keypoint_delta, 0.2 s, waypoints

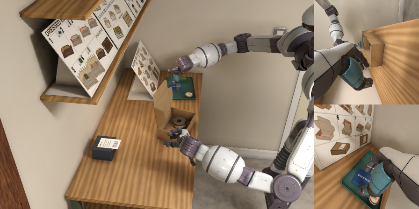R 123 1208 1982, 1 100 1, -21 -1 98, 48, tips 21 17 153, 29 85 155, 5 85 155. L 59 1182 1380, -72 51 47, -52 4 -85, 40, tips 22 -28 153, 29 -88 154, 6 -88 154. Base. Camera 2149, 0 57 82, 100 0 0

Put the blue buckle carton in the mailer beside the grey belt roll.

R528490446511500520488500482t501526496i500484496m500490497 L501500500501500504497500496t500500500i500501500m500500500 B500500500
